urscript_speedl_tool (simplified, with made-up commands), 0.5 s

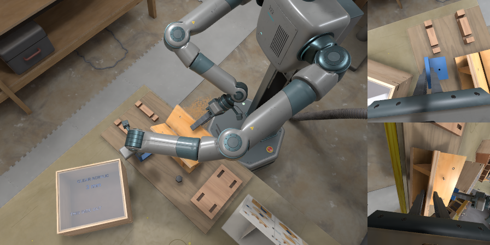R 73 1157 534, -67 68 -30, -50 -71 -49, 29. L -197 1170 420, -17 97 20, 78 0 63, 11. Base. Camera 1254, 1 90 43, 100 -2 0

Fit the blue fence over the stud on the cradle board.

right: speedl(in_tool([-0.088, 0.016, -0.092, 0.06, 0.09, -0.01]), a=5)
right: rq_move(196)
left: speedl(in_tool([0.043, 0.062, -0.230, 0.12, -0.07, 0.37]), a=5)
left: rq_move(255)
set_base([0.000, 0.000, 0.000])
